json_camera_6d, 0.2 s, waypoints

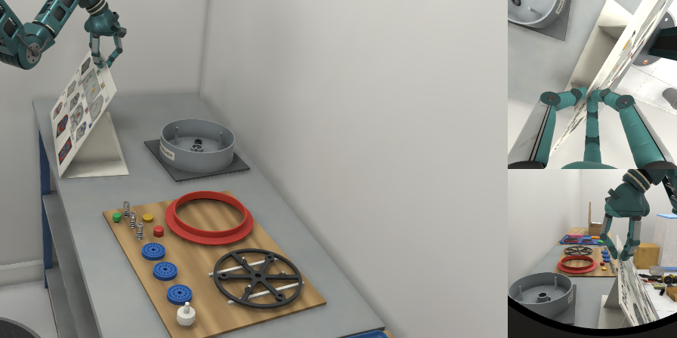R -445 -311 1828, -14 86 49, -94 3 -33, 4, tips 0 -17 153, 6 3 152, -6 4 153. Base. Camera 945, 13 -86 -49
{"arm": {"position": [-0.445, -0.311, 1.828], "rotation": [0.301, 0.504, -0.809, -0.944, 0.035, -0.329], "gripper": 0.004, "thumb": [0.000, -0.017, 0.153], "index": [0.006, 0.003, 0.152], "middle": [-0.006, 0.004, 0.153]}, "base": [0.000, 0.000, 0.000]}

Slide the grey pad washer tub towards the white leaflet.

{"arm": {"position": [-0.445, -0.312, 1.828], "rotation": [0.300, 0.505, -0.809, -0.944, 0.037, -0.327], "gripper": 0.000, "thumb": [0.000, -0.013, 0.150], "index": [0.004, 0.002, 0.149], "middle": [-0.003, 0.002, 0.149]}, "base": [0.000, 0.000, 0.000]}
